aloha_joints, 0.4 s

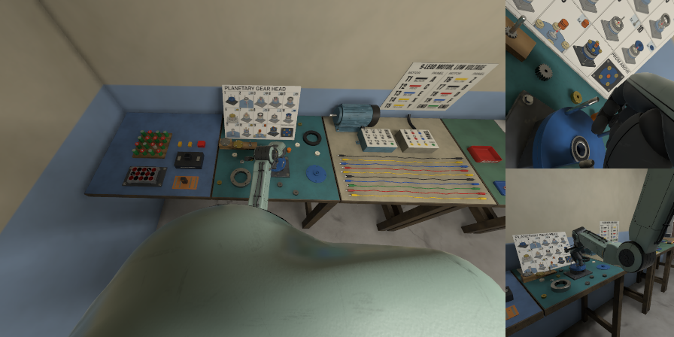R joints 28 9 94 -20 -65 4, 557 -321 950, -12 -26 -96, 82 -57 5, 23, tips 22 27 130, 22 85 131, 8 52 82, -14 50 72. Torso joints 808. Base. Camera 94 -23 1772, 48 -17 -86, -33 -94 0
[0.481, 0.163, 1.641, -0.345, -1.138, 0.071, 0.20, 0.022, 0.027, 0.130, 0.022, 0.085, 0.131, 0.008, 0.052, 0.082, -0.014, 0.050, 0.072, 0.808, 0.000, 0.000, 0.000]

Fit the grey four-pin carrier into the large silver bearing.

[0.481, 0.194, 1.780, -0.325, -1.298, 0.011, 0.17, 0.022, 0.029, 0.128, 0.023, 0.084, 0.130, 0.008, 0.052, 0.089, -0.014, 0.049, 0.079, 0.808, 0.000, 0.000, 0.000]
